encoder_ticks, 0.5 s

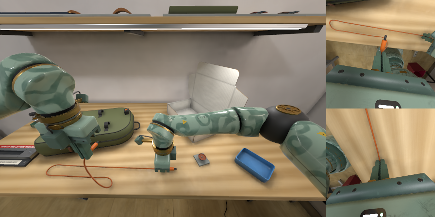R joints 107 13 -99 102 -120 98 -28, 457 1 832, 0 0 -100, 100 -4 0, 2. L joints 104 53 -65 127 -130 141 15, 411 218 985, 0 0 -100, -11 -99 0, 2. Torso joints 201. Base. Head 0 32. Camera 219 0 1255, 85 0 -53, 0 -100 0
3261,2195,925,3209,685,3160,1724,2,3234,2645,1311,3491,572,3657,2224,2,201,0,0,2048,2048,2412

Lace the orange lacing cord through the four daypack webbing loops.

3350,2207,973,3225,756,3221,1668,0,3234,2645,1311,3491,572,3657,2224,0,201,0,0,2048,2049,2412
